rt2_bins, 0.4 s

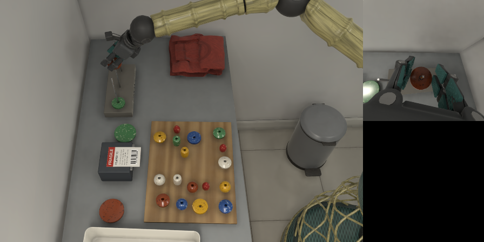R 1117 -288 205, 61 -7 -79, -11 -99 1, 52. Base. Camera 688 596 1234, 10 -54 -84, -98 -18 -1

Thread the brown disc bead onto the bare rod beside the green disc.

0 128 127 61 128 128 128 150 128 128 128
